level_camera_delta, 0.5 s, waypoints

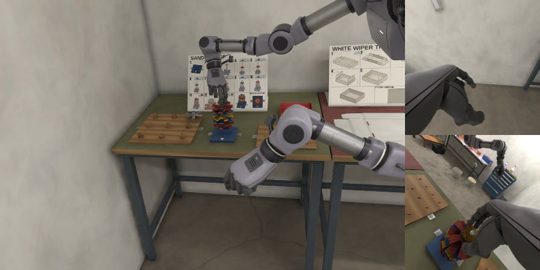R 31 544 1312, 0 100 0, 10 0 -99, 42, tips 15 18 125, 23 75 125, 5 75 125, -11 40 66, -27 38 59. L 54 534 694, -6 93 36, 95 -6 32, 36, tips 15 -11 124, 24 -82 126, 5 -43 74, -11 -40 66, -27 -38 59. Base. Camera 1494, -5 47 88, 100 10 0

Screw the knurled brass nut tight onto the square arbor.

R500500500500504500471t500510500i499490500m500490500r500500500l500500500 L500500500500500500501t500501500i500500500m500499499r500500500l500500500
